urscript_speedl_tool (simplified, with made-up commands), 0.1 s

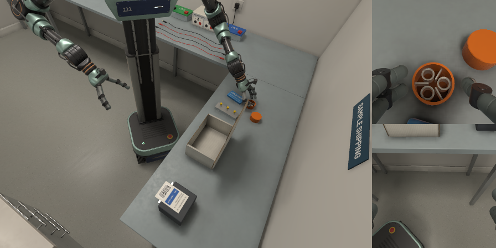R -273 692 647, 67 67 -32, -44 0 -90, 126, tips 0 -75 146, 12 74 147, -12 74 147. L 453 835 803, 57 75 -34, -52 0 -86, 60, tips 0 40 146, 12 -38 147, -12 -38 147. Base. Camera 882, 6 81 59, 100 -7 0

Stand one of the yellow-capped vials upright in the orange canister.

right: speedl(in_tool([0.000, 0.000, 0.000, 0.00, 0.00, 0.00]), a=5)
right: rq_move(0)
right: set_thumb([0.000, 0.000, 0.000])
right: set_index([0.000, 0.000, 0.000])
right: set_middle([0.000, 0.000, 0.000])
left: speedl(in_tool([0.046, -0.001, -0.108, 0.00, 0.00, 0.00]), a=5)
left: rq_move(118)
left: set_thumb([0.000, 0.000, 0.000])
left: set_index([0.000, 0.000, 0.000])
left: set_middle([0.000, 0.000, 0.000])
set_base([0.000, 0.000, 0.00])
